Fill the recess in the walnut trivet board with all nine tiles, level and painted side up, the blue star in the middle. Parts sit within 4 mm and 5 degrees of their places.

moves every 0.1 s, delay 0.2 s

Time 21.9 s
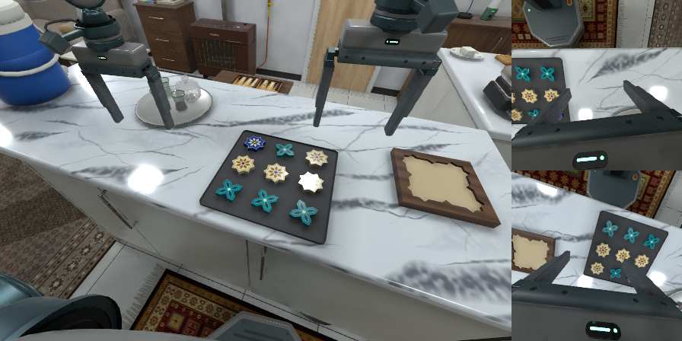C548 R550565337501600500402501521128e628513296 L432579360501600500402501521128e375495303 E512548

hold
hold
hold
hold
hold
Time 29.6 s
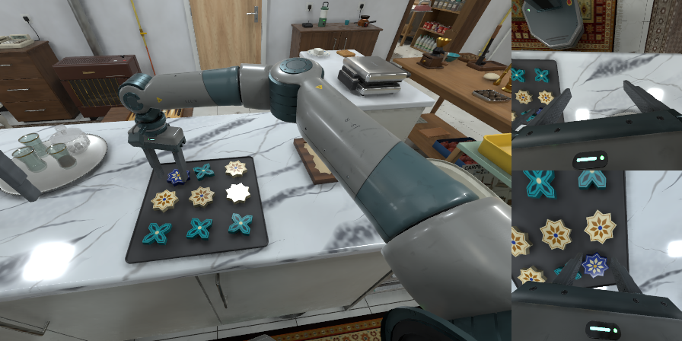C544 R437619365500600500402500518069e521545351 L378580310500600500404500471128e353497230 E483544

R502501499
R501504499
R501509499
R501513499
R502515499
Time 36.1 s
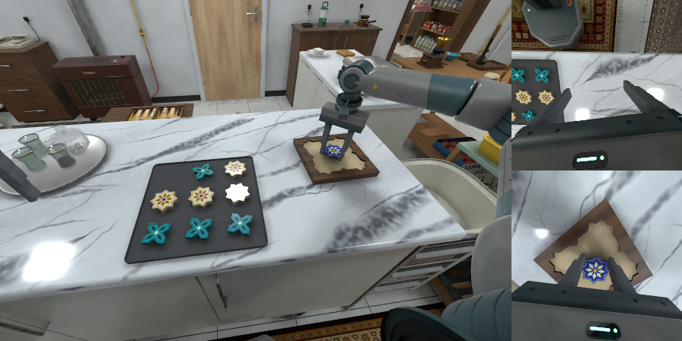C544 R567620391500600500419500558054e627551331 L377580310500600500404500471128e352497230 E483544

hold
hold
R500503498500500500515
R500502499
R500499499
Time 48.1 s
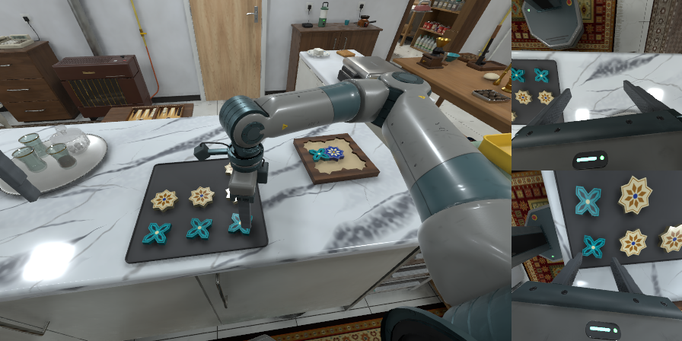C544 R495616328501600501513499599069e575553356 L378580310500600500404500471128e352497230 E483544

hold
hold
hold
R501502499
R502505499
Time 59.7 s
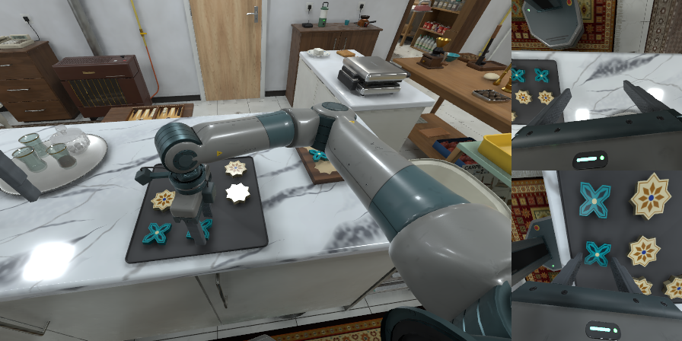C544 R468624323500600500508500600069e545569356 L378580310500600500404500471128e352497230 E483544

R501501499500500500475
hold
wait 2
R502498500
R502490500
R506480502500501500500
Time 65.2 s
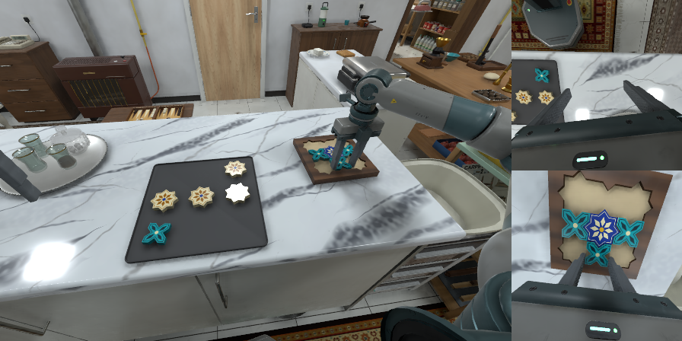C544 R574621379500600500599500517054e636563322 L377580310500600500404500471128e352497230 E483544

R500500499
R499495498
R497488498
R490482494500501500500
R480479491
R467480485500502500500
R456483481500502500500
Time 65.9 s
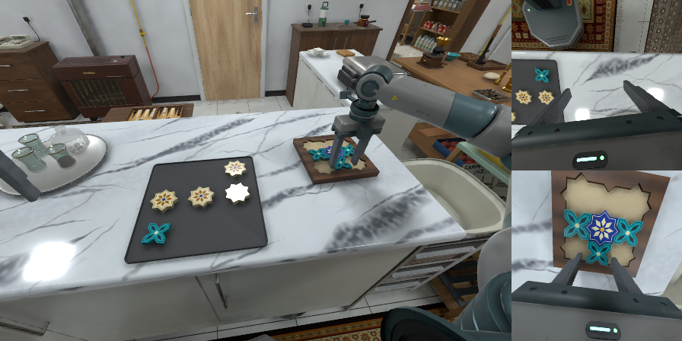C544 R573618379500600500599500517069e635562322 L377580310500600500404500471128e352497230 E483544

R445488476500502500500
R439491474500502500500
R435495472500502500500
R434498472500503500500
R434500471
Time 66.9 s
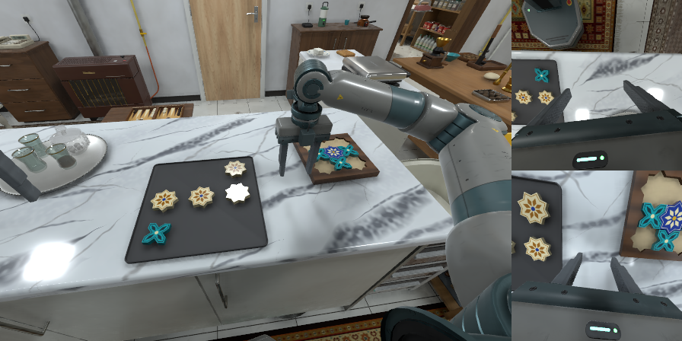C544 R527611360500600501599500510069e608564344 L377580310500600500404500471128e352497230 E483544

R434500472500503500500
R434500472
R434500472500502501500
R435501471500502501500
R435501471500503501500
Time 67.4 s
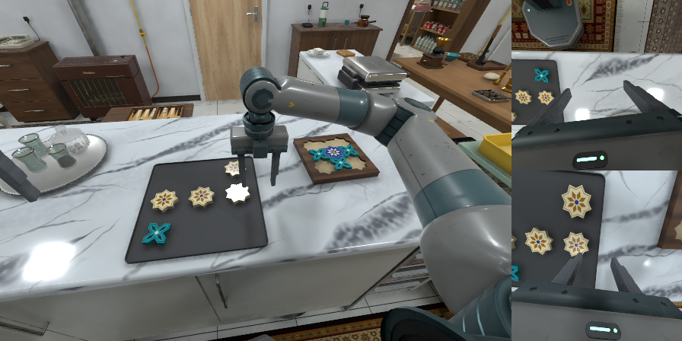C544 R500611349501600500600499506069e582566354 L378580310500600500404500471128e352497230 E483544

R435501471
R435500472500503501500
R435501472
R435502472500503501500
R436504472
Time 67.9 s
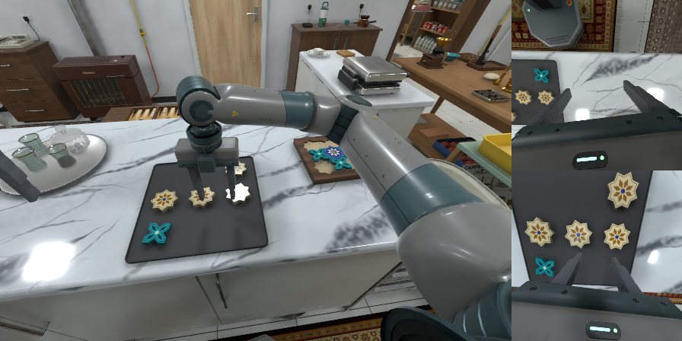C544 R473611338500600500600500503069e552566357 L378580310500600500404500471128e352497230 E483544

R440508474500503501500
R446511476
R457515481501503501500
R468516485
R481515491501502501500
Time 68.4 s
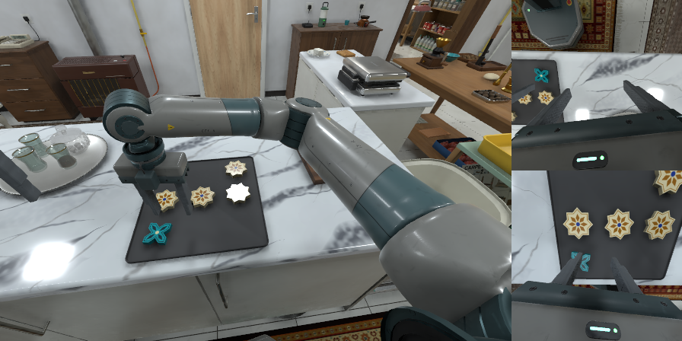C544 R447613328501600500600499499069e526565353 L378580310500600500404500471128e353497230 E483544

R490512495500501501500
R497508498
R500505499
R501503499
hold
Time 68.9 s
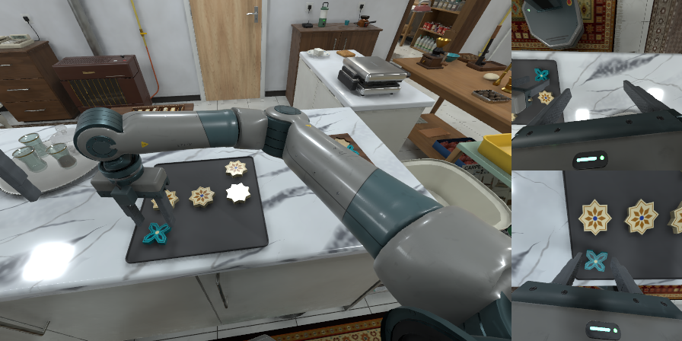C544 R438618324500600500600500497069e517568349 L378580310500600500404500471128e353496230 E483544

hold
hold
R501503499
R501507500
R502512500
R502515500
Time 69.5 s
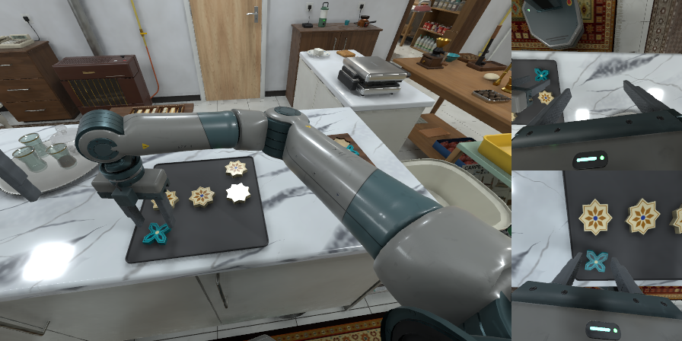C544 R438619324500600500600500497069e517568349 L378580310500600500404500471128e353497230 E483544

R502514500
R501511500
R501507500
hold
hold
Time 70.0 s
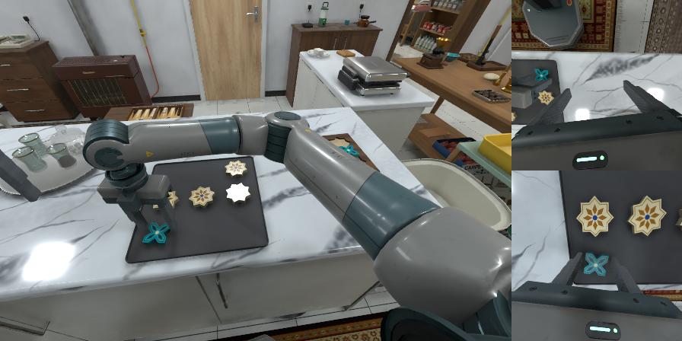C544 R438624324500600500600500497069e518571349 L378580310500600500404500471128e353497230 E483544

hold
R501500499500500500475
hold
hold
hold
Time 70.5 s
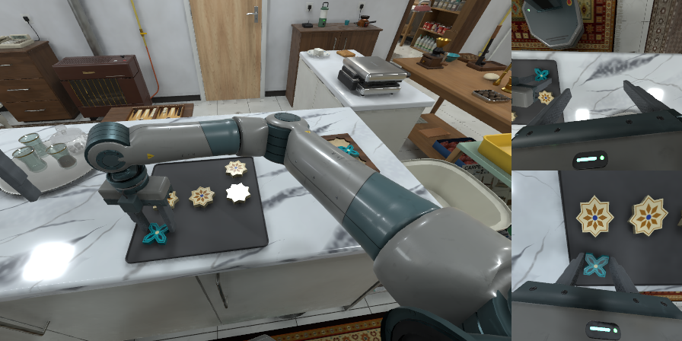C544 R438625324500600500600500497055e518572349 L378580310500600500404500471128e353497230 E483544

R502499500
R502492500
R504483502
R510474506
R518470512
R530471519500499500500
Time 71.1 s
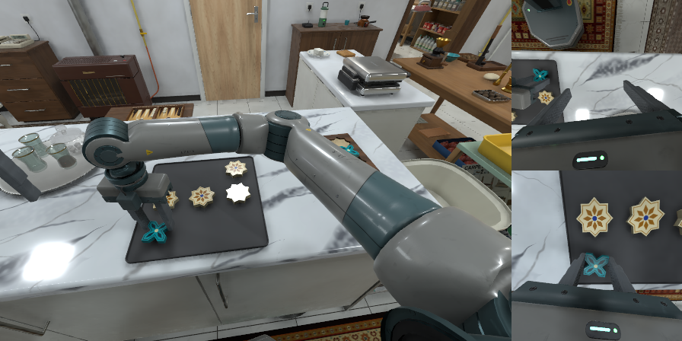C544 R438621324500600500600500497054e518570349 L378580310500600500404500471128e353497230 E483544

R541475526500498500500
R550481533
R556488537500498500500
R558493539500498499500
R560497540500497499500
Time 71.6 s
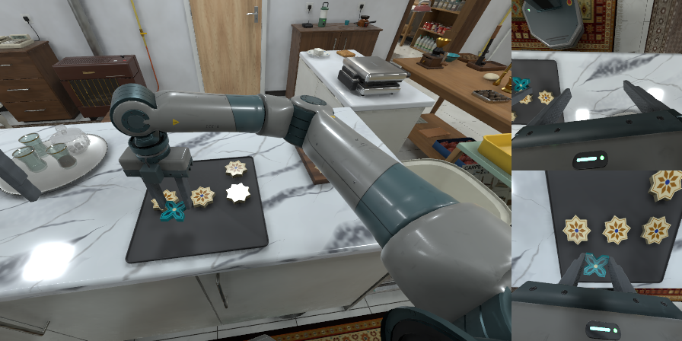C544 R452611334499600500600501498054e530564354 L378580310500600500404500471128e353497230 E483544

R560499540
R560500541500498500500
R560500540500498500500
R560501540500498500500
R560501540500497499500
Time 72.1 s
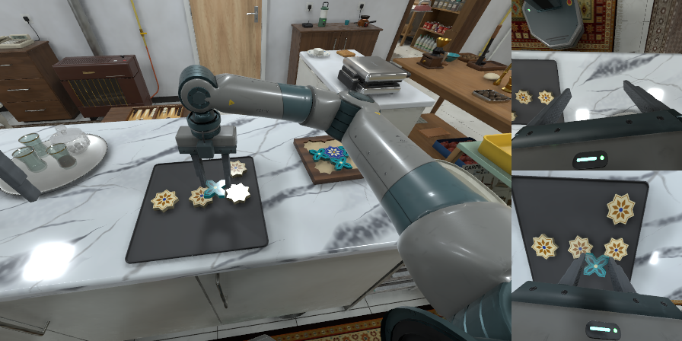C544 R476609351499600500600501502054e556564357 L378580310500600500404500471128e352497230 E483544

R559501540
R559500540500498499500
R559500540500498500500
R560500540500497500500
R560501540
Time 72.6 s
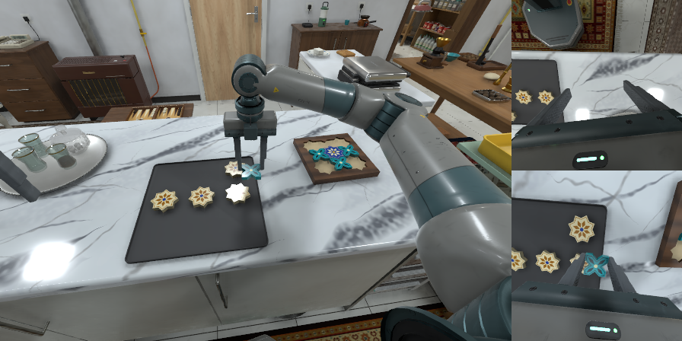C544 R500609367500600500600500505054e579563355 L378580310500600500404500471128e352497230 E483544

R560501540501498500500
R560501540501498500500
R559500540501498500500
R559500540501497500500
R559500540
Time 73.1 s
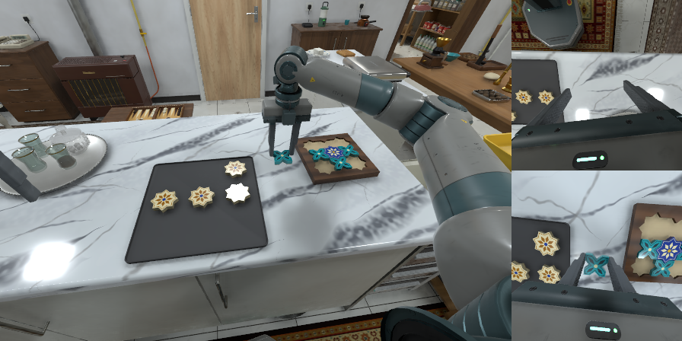C544 R524610384499600499600501509054e598563349 L378580310500600500404500471128e352497230 E483544

R559500540501498499500
R559501540501498499500
R558503540501497499500
R555506537
R549510533501498500500
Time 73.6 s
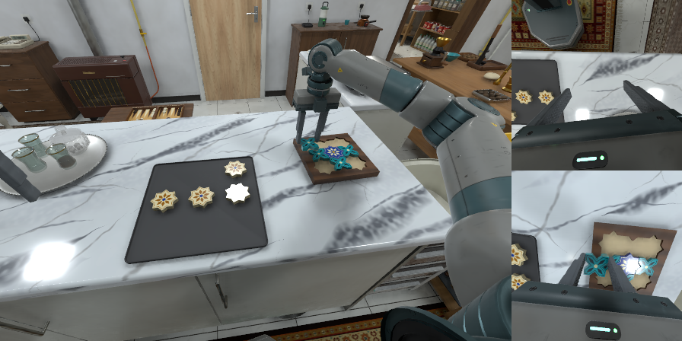C544 R548610401500600500599500512054e608561344 L377580310500600500404500471128e352497230 E483544

R540512526501498500500
R530513520
R519512512501498499500
R510510506
R504507502
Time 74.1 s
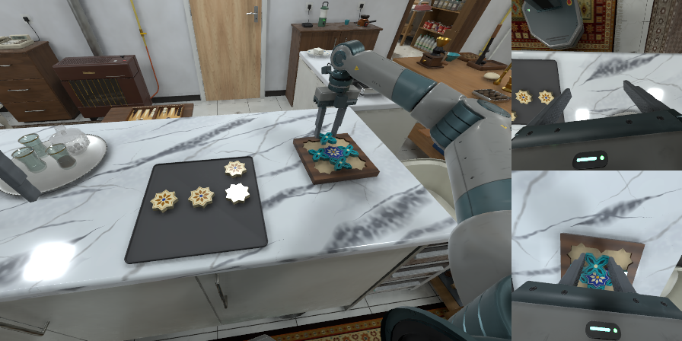C544 R566614413499600500599501515054e612561342 L377580310500600500404500471128e352497230 E483544

R501504500
hold
hold
hold
hold
R500502499
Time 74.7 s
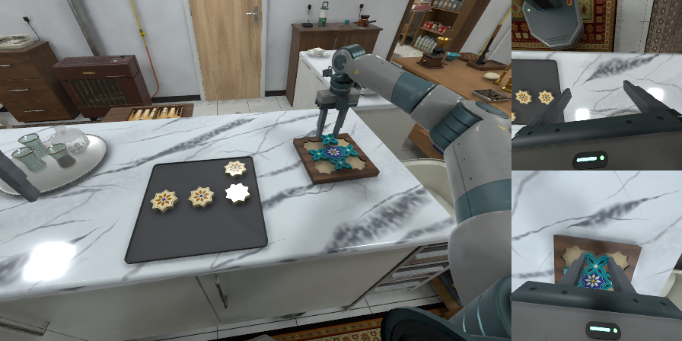C544 R568616414500600500599500516054e612562342 L377580310500600500404500471128e352497230 E483544

R500504499500499500500
R500506499
R500507499
R500508498
R500508498
R500508498
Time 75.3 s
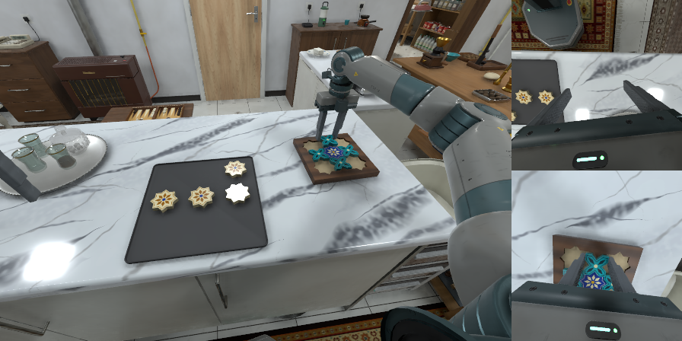C544 R568618414500600500599500517054e612563342 L377580310500600500404500471128e352497230 E483544

R500507499
R500507499
R500505499
hold
hold
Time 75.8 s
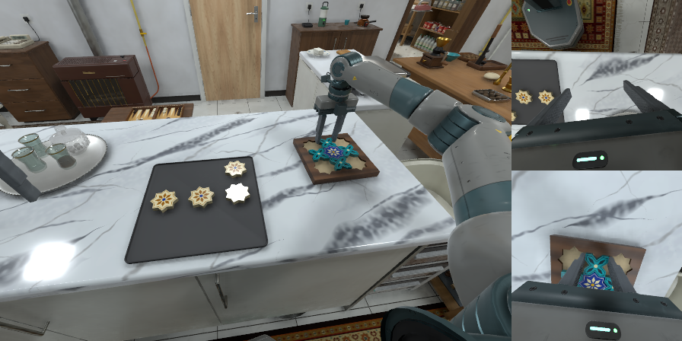C544 R568621414500600500599500517054e612564342 L377580310500600500404500471128e352497230 E483544

R500503499500500500515
R500501499
R500498499
R500491499
R496485497
R488480495500499500500
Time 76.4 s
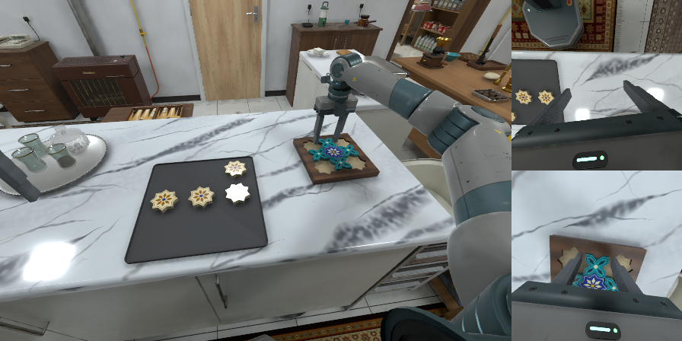C544 R568621414500600500599500517069e612565342 L377580310500600500404500471128e352497230 E483544

R477479491500497500500
R465481488500495500500
R456485484500494500500
R447489481500493500500
R441492479500492500500
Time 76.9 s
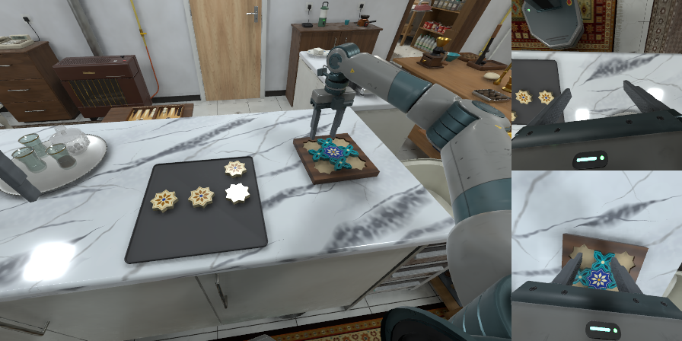C544 R562614412500600500598500519069e610562343 L377580310500600500404500471128e352497230 E483544

R439496478500492500500
R438499478499492500500
R438500478499493500500
R437500478499493501500
R438500478500493501500
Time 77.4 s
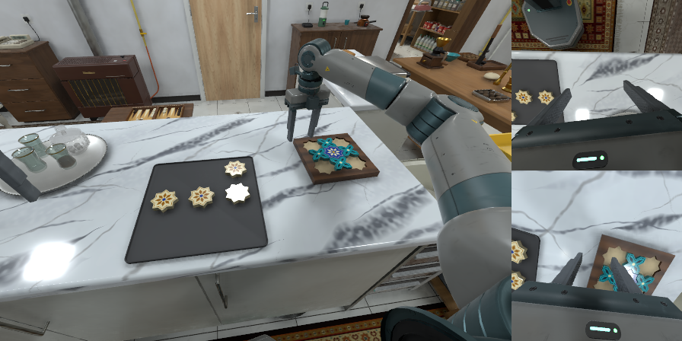C544 R538611405500600500595499530069e600562348 L378580310500600500404500471128e352497230 E483544

R438501478500492501500
R438501478500492500500
R438501478500492500500
R438502478500493500500
R440505479500493501500
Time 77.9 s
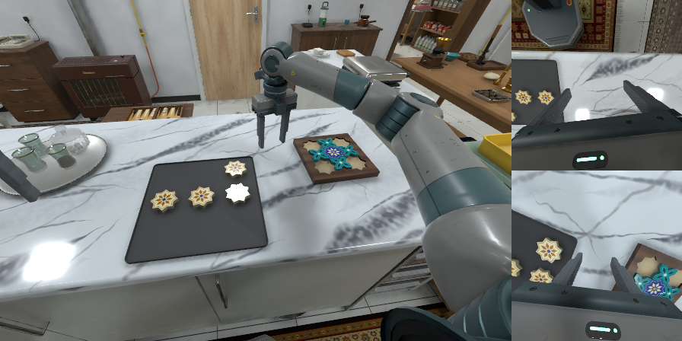C544 R513611396500600500592500540069e584563354 L378580310500600500404500471128e352497230 E483544

R445509480500493501500
R452513483500492501500
R462515486500493500500
R473516490500493500500
R484514494500495501500
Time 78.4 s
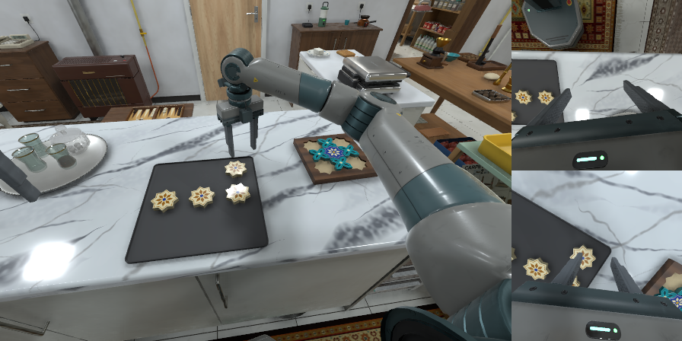C544 R488613388500600500587500549069e566564357 L378580310500600500404500471128e352497230 E483544

R493511496500496501500
R498507498
R500504499
hold
hold
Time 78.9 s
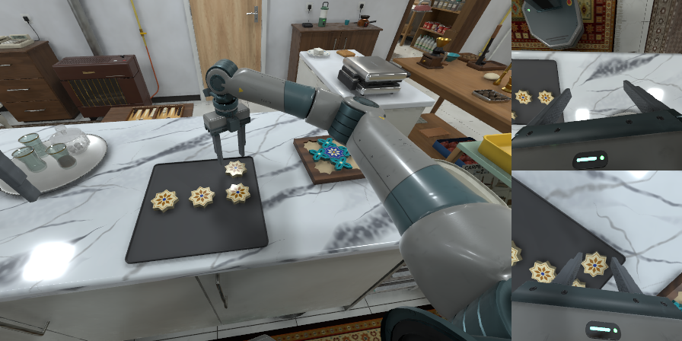C544 R481618386500600500583500555069e559567357 L378580310500600500404500471128e352497230 E483544

R501501499
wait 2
R502502499
R502506499
R502511499
R501515499
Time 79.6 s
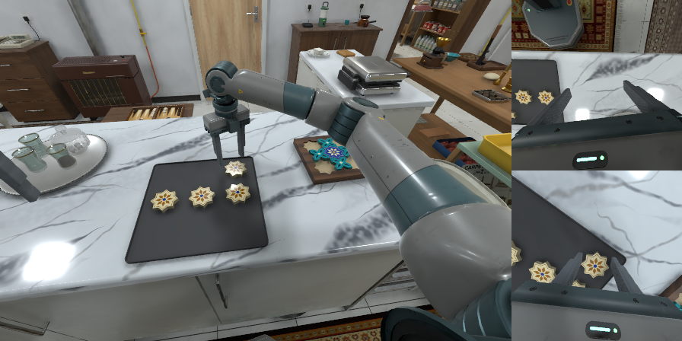C544 R480619386500600500583500556069e559567357 L378580310500600500404500471128e352497230 E483544

R501515499
R501512499
R501508499
hold
hold
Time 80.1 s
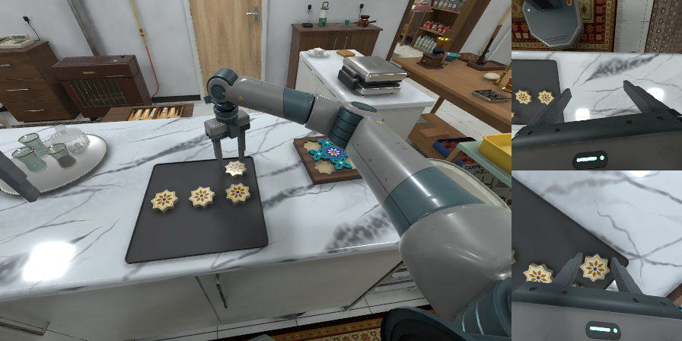C544 R481624386500600499583500556069e560570357 L378580310500600500404500471128e352497230 E483544

hold
R502500500501500500475
hold
hold
R501501499
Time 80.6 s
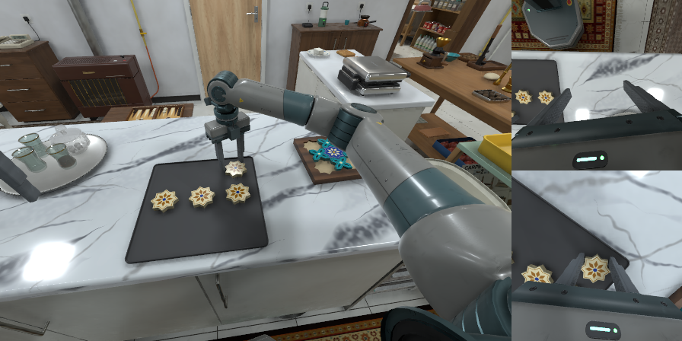C544 R481625386500600500583500556055e560570356 L378580310500600500404500471128e352497230 E483544

R501500499
R502494499
R503485500
R509475503500499500500
R518469506500498500500
R531470511500496500500
R542474515499494500500
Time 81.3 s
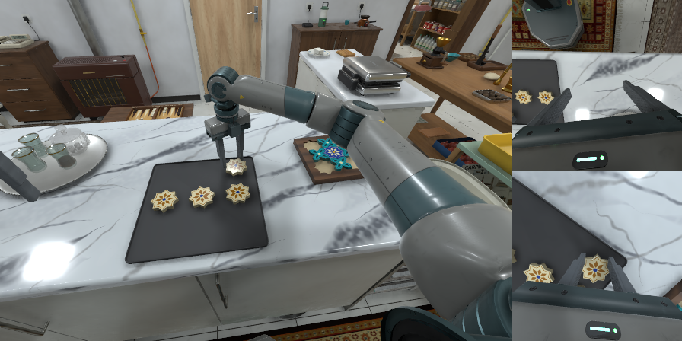C544 R481621386500600501583500556054e560568357 L378580310500600500404500471128e352497230 E483544

R553480519499493500500
R560486522499492500500
R564492523500492500500
R565496524500492500500
R566499524500492500500
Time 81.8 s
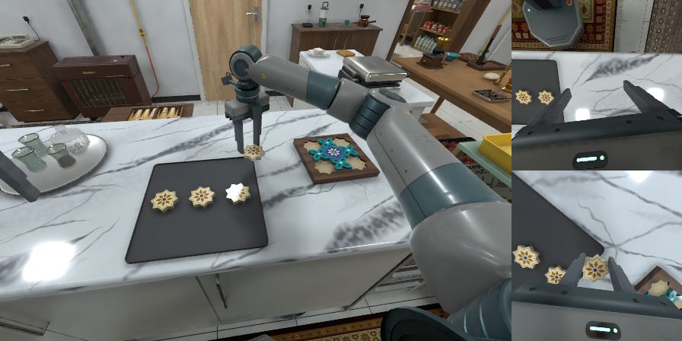C544 R498611392500600500578500562054e573562356 L378580310500600500404500471128e352497230 E483544

R566500524500492500500
R566501524500492500500
R565503524501492499500
R561506523501492499500
R556509521501492499500
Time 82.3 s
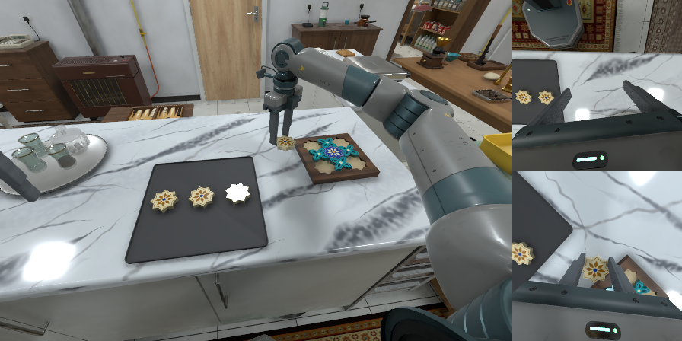C544 R525610402499600500570501571054e591561352 L378580310500600500404500471128e352497230 E483544

R546512517500492500500
R536513512500492500500
R523513508500494500500
R513511504500495499500
R506508501
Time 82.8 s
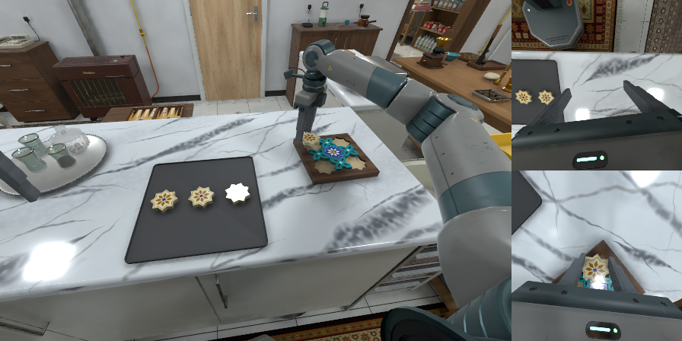C544 R546613411499600500562501579054e601561347 L377580310500600500404500471128e352497230 E483544

hold
R501502499
hold
hold
hold
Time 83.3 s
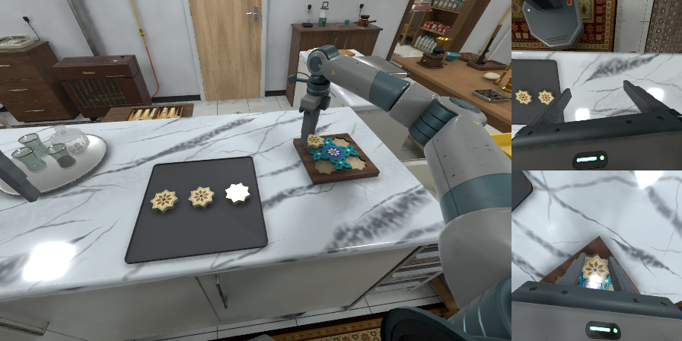C544 R550616412500600500558500581054e603562347 L378580310500600500404500471128e352497230 E483544

hold
R500501498
R500503498
R500506498
R500507499
R500508499
R500507499
R500508498
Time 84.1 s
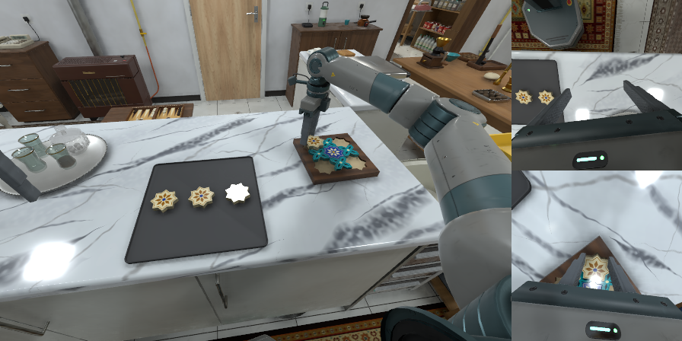C544 R550618412500600500558500581054e603563347 L378580310500600500404500471128e352497230 E483544

R500507498
R501507499
R501505499
hold
hold
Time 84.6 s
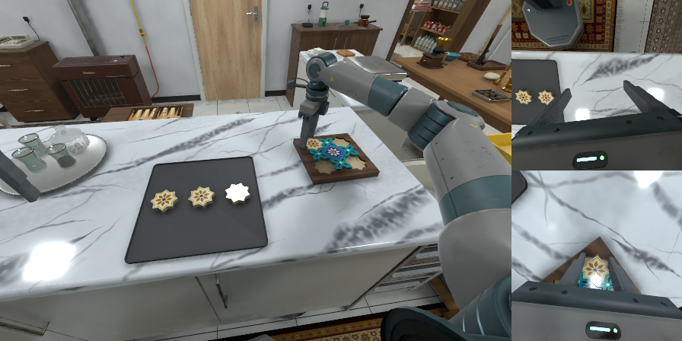C544 R549621412500600500558500581054e603565346 L378580310500600500404500471128e352497230 E483544

R500502499500500500515
R500501499
R500499499
R499492498
R498486496
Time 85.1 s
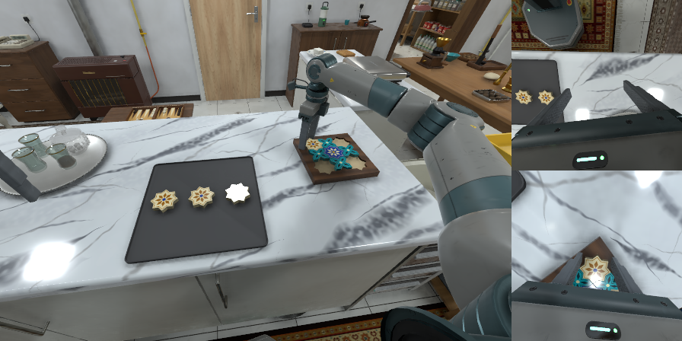C544 R550621412500600500558500581069e603565346 L378580310500600500404500471128e352497230 E483544

R493481491501499500500
R487479484500497500500
R477481474500495500500
R470484466500494500500
R463488458500493500500
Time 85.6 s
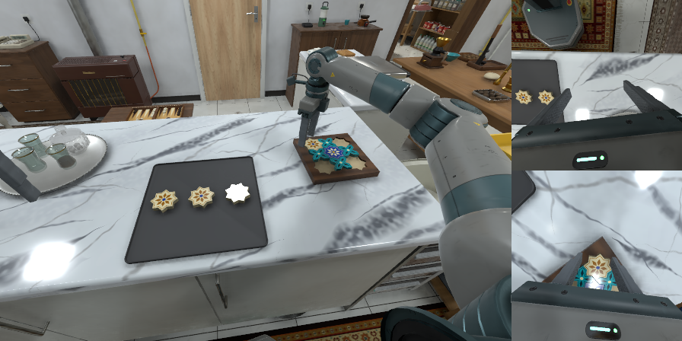C544 R548616410500600500557500582069e603563346 L378580310500600500404500471128e352497230 E483544

R459492454500492500500
R456495451499492501500
R456499450499492501500
R456500450499492500500
R456501450499492500500
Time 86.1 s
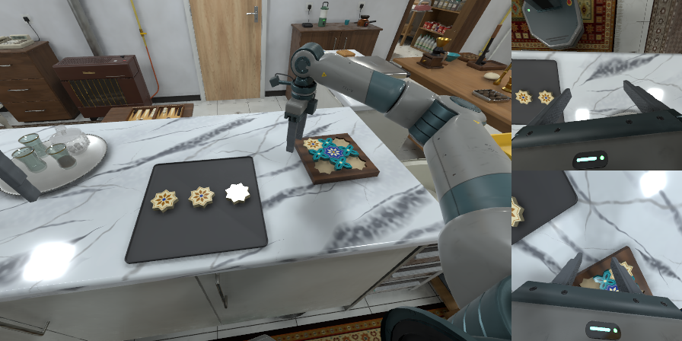C544 R533611394500600501549499587069e602562347 L378580310500600500404500471128e352497230 E483544

R456501450499492500500
R456501450499492501500
R456502450499492500500
R457504451499492500500
R460508454499493500500
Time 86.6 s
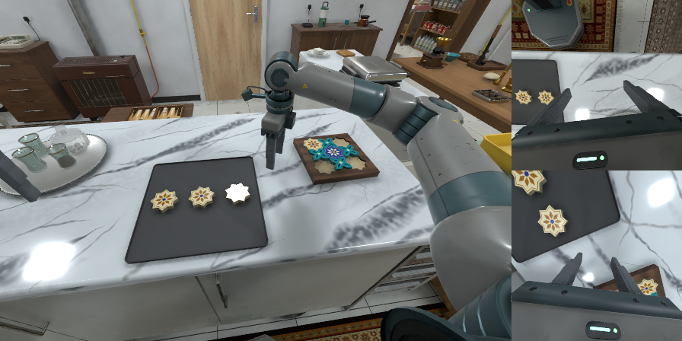C544 R514611374500600501539499592069e594564351 L378580310500600500404500471128e352497230 E483544

R465512459500493501500
R472515467500493501500
R480516475500493501500
R487515484499494500500
R493512491499496500500
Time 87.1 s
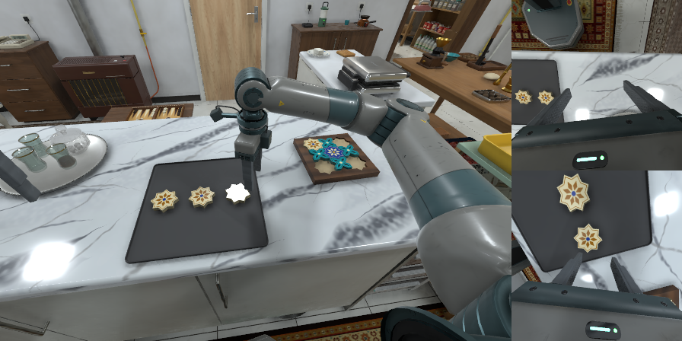C544 R498614356500600501529499596069e581567354 L378580310500600500404500471128e352497230 E483544

R497509496
hold
hold
hold
hold
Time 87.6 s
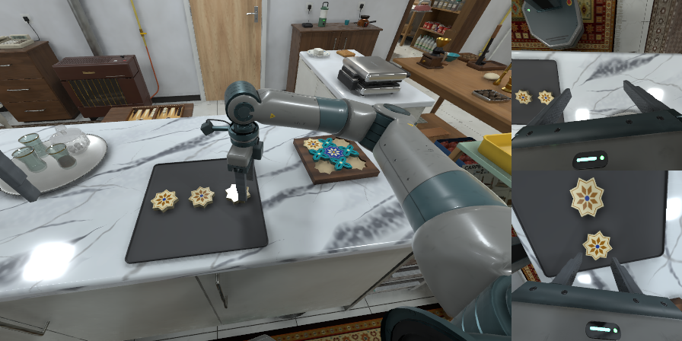C544 R494618352500600500523500597069e577570355 L378580310500600500404500471128e352497230 E483544

R501504499
R501509499
R501513499
R500516499500499500500
R500514499
R500511498
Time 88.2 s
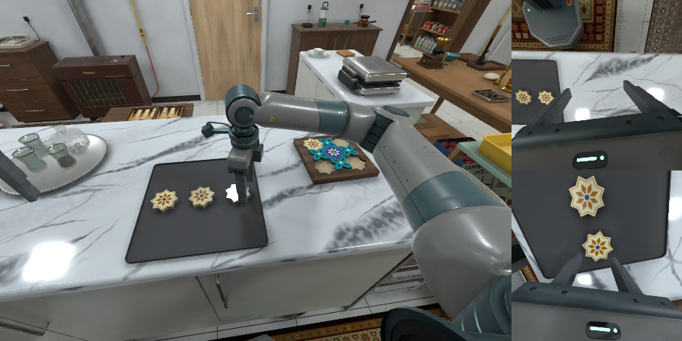C544 R494621352500600500523500597069e577571354 L378580310500600500404500471128e352497230 E483544

R500507499
hold
R501502499
hold
hold
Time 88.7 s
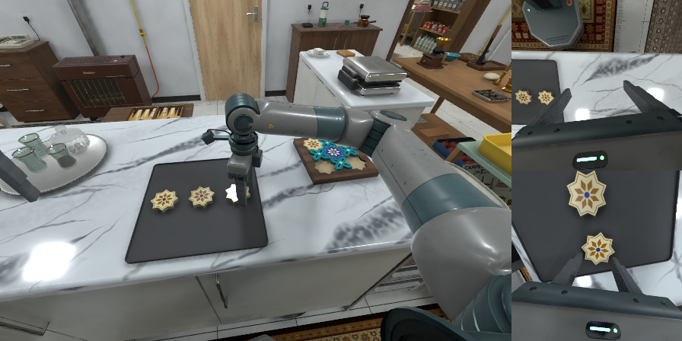C544 R494625352500600500522500597069e577574354 L378580310500600500404500471128e352497230 E483544

R501501499500500501475
hold
hold
hold
hold
R502495500
